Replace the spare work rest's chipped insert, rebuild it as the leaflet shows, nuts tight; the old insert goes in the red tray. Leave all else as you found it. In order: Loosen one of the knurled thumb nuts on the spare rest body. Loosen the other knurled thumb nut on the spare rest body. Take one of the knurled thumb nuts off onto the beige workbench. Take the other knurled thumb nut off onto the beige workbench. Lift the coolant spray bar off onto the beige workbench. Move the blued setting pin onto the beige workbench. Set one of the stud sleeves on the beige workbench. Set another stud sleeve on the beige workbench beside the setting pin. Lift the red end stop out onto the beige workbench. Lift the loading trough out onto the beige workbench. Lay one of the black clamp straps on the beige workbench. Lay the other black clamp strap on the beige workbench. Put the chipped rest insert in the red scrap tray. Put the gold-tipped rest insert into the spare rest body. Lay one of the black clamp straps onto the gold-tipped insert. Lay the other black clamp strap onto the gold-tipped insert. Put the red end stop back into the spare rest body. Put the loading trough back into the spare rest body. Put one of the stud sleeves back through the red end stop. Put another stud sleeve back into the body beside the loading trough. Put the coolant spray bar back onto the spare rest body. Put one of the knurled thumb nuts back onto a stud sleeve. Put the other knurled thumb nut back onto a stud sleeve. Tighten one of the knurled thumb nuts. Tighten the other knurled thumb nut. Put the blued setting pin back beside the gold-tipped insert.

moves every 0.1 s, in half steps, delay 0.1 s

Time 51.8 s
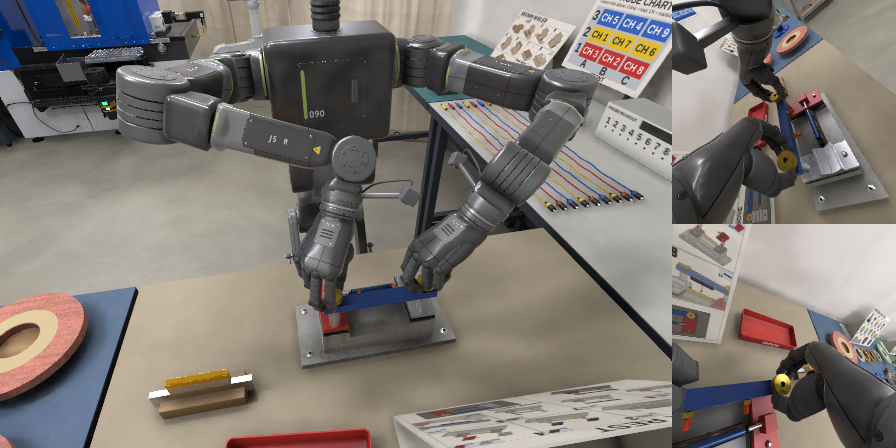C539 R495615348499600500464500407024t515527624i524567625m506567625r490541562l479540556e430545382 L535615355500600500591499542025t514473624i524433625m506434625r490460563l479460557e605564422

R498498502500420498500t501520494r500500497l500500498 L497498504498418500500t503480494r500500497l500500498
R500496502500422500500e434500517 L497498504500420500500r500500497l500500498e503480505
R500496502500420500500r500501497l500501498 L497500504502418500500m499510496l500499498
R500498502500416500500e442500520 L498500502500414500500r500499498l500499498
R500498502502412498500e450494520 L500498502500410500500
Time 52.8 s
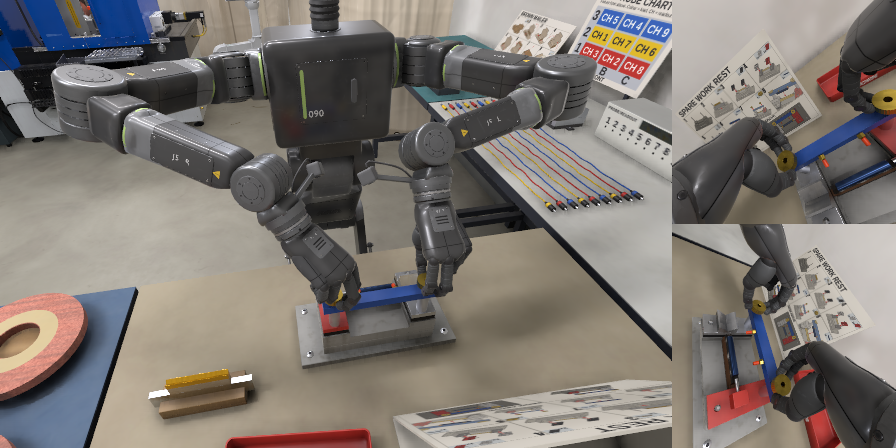C539 R495615348499600501587501450024t515527624i524566625m506566625r490542556l478542551e404547389 L535615355499600499473501596024t514473624i524434625m506434625r490459557l478459551e600556418

R502498502500424500500 L500498502502424498500
R500498502500418498500e527594484 L500498502502418498500
R500498502500404500500 L500500502502406498500
R500498502500398500500 L500500502502398498500e413466462
R502498502500408500500 L499498504502408498500e416450469
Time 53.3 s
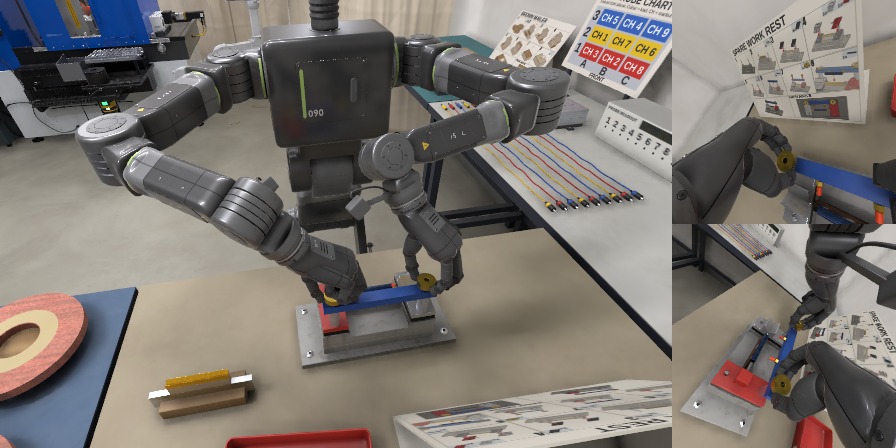C539 R495615348499600500598501521024t515527624i524566625m506566625r490542556l478542551e408565386 L535615355500600499416500554024t514473624i523434625m506434625r490458556l478458551e585558408

R501498504500428498500t501514496i499493498m500493497r500501499 L501498504500426498500t503486497i499506499m500507498r500499500e432454480
R502498502500452500500t500504499i500498499m500498499r500501500 L499498504502452500500t501496499i500502499m500502499r500499500
R501498504500474502500t500499500i500501500m500501500r500499500 L499498504502474500500t500501500i500499500m500499500r500501500
Rt500499500i500501500m500502500r500499500 Lt500501500m500499500r500501500
Rt500499500i500502500m500502500 Lt501502500i500498500m500499500
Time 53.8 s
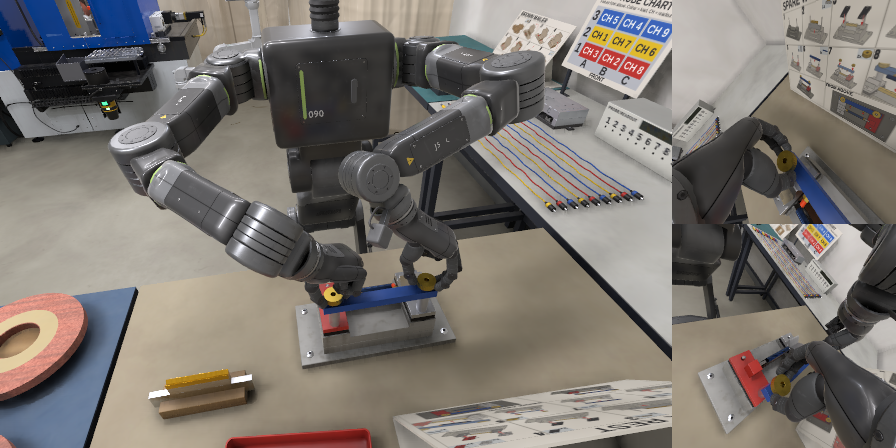C539 R495615348500600501578500563027t515525624i524567625m506567625r490542556l478542551e422567382 L535615355500600500401500510027t513475624i524433625m506432625r490458556l478458551e571550403

R500498502t500499500i500503500m500503500 Lt501502500i500498500m500498500
Rt500496500i500505500m500505500r500500502l500499501 Lt501504500i500496500m500496500
Lt500503500
Rr500499506l501498505 L502498502r500500501l500501501
Rr500499504l501499504 Lt501501500m500499500r500502503
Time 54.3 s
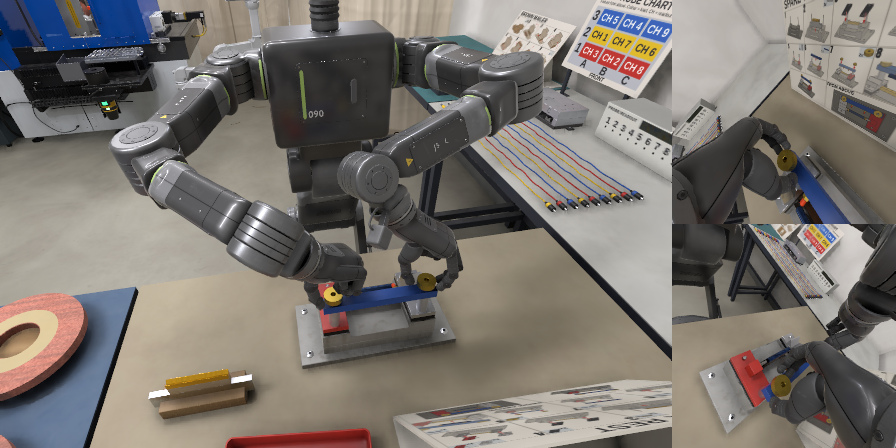C539 R495615348499600500578500563037t515521624i524572625m506573625r490541558l478541552e423567382 L535615355500600500400500510035t514478624i523428625m506428625r490458556l478458551e571551403

R502498502 L504498503r500501506l500502505
Rr500500502l500500502
Rr500500502 L504498503i500499500r500500503
Rr500500502l500500502 Lr500500502l501500504
Rr500500502l500500502 Lr500500502l501500504
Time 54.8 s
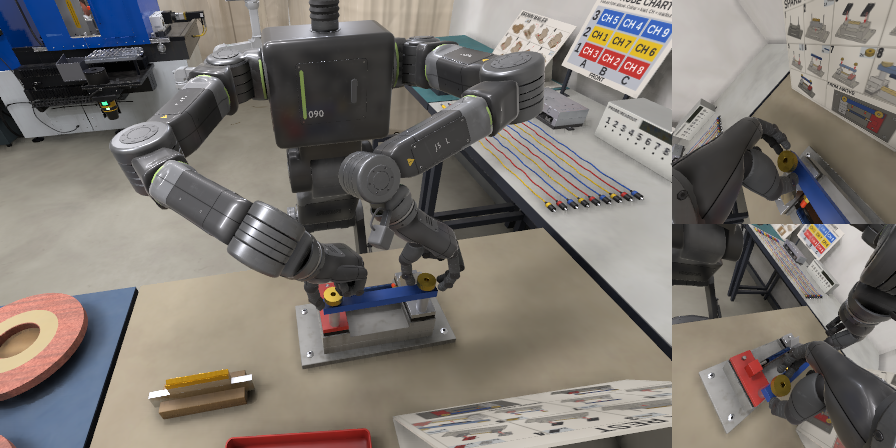C539 R495615348499600500578500563038t515520624i524573625m506573625r490540563l478539557e423567382 L535615355500600500400500510037t515479624i524427625m506428625r490460562l478461556e571551403

Rr500500502 Lr500500502l501501502
R502498502500502500500r500500502 Lr500500502l500500501
R502496502500506500500l501500501 L502496502500506500500r500500502
R502496502500518500500 L502496502500518500500
R499498504498534500500 L502498502498536500500
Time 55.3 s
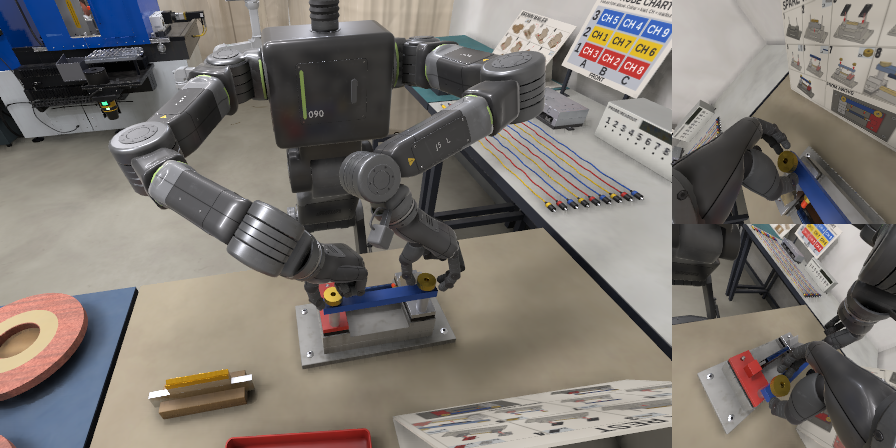C539 R495615348499600501580500560038t515520624i524573625m506573625r490540566l479539559e423567382 L535615355500600500401500513037t515479624i524427625m506428625r490460566l479461559e571550403

R499498504498560500500 L499498504498560500500
R499498504498588500500 L499498504500588500500e558476527
R500498502500602500500e427470524 L501498504500600500500
R501496504500596500500 L501498504500594502500
R504496503498586500500 L502498502500586502500
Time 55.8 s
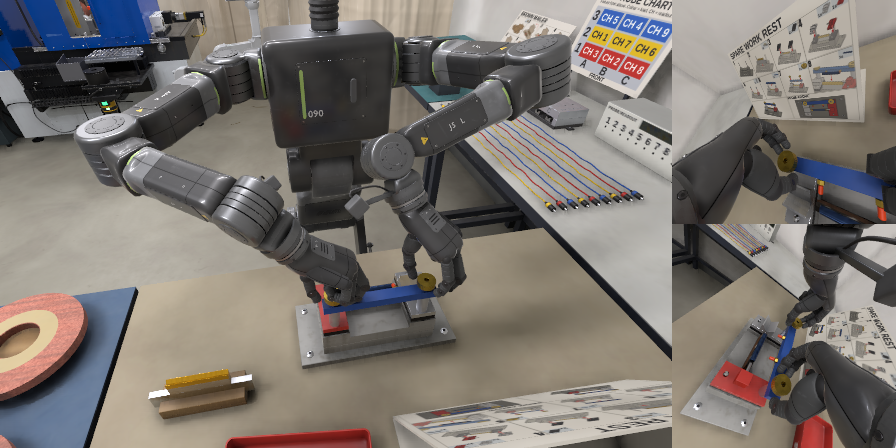C539 R495615348499600500600501499038t515520624i524573625m506573625r490540566l479539560e408565386 L535615355501600500429501570037t515479624i524427625m506427625r490460566l478461559e583546408

R504498503498582498500 L502498500500582500500
R502498502498580498500e493452505 L502498500500580500500e558500541
R500498502500578500500 L502498502500576502500
R501498504500578500500e521464494 L502498502500578502500
R502496502500586500500 L502496502500584502500e542494538
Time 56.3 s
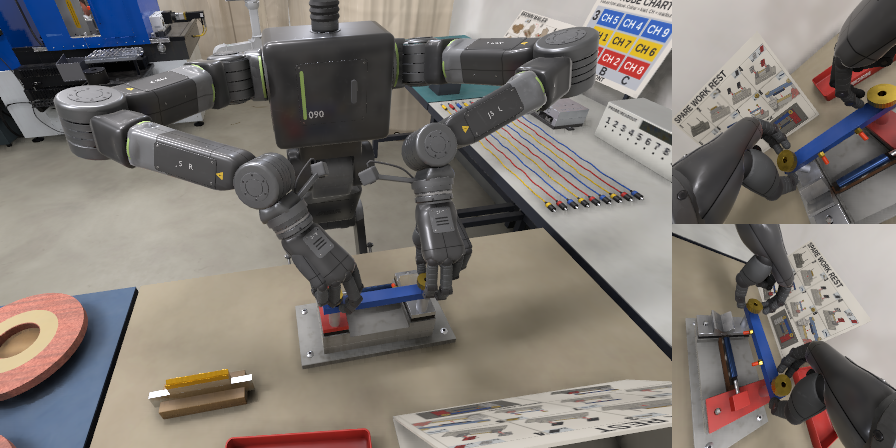C539 R495615348499600500576501435038t515520624i524573625m506573625r490540566l479539560e403554389 L535615355501600500491500600037t515479624i524427625m506427625r490460566l478461559e598546418

R502496500500590500500 L502498502500588502500
R500498500498584500500 L502498500500582502500
R500498500498576500500 L500498500500576502500
R500498502500572502500 L500498500500570502500
R500498502500574502500e568496482 L498496500500570500500
